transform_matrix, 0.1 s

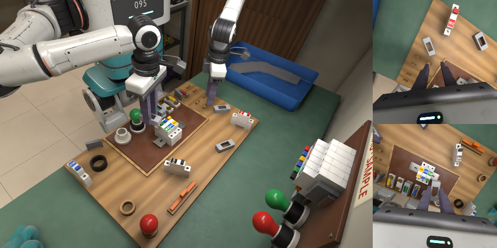R 396 -173 146, 1 0 -100, 37 -93 1, 25. L 421 93 90, 0 0 -100, 70 -71 0, 38. Base. Camera 765 -440 613, -43 52 -74, 71 70 8
right matrix: 0.928 0.372 0.007 0.396 0.373 -0.928 -0.003 -0.173 0.005 0.005 -1.000 0.146; gripper: 0.025
left matrix: 0.714 0.700 0.001 0.421 0.700 -0.714 -0.004 0.093 -0.002 0.003 -1.000 0.090; gripper: 0.038
base: 0.000 0.000 0.000

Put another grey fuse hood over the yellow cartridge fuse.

right matrix: 0.969 0.247 -0.001 0.356 0.247 -0.969 0.002 -0.143 -0.001 -0.002 -1.000 0.151; gripper: 0.000
left matrix: 0.598 0.802 0.004 0.446 0.802 -0.598 -0.002 0.129 0.001 0.005 -1.000 0.077
